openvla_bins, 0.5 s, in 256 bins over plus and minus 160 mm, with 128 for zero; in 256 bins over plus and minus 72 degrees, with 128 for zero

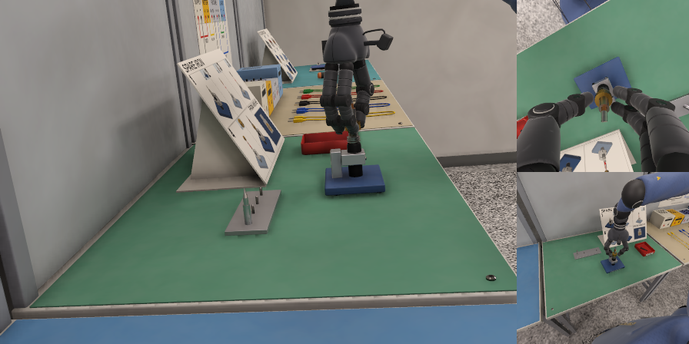R 179 -99 1082, 11 96 25, -59 27 -76, 31, tips 0 -28 176, 15 26 178, -15 26 178. Base. Camera 337, -11 -96 -26

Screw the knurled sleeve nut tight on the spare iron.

126 128 128 118 41 105 52 128 128 128 128 128 128 128 128 128 128 128 128
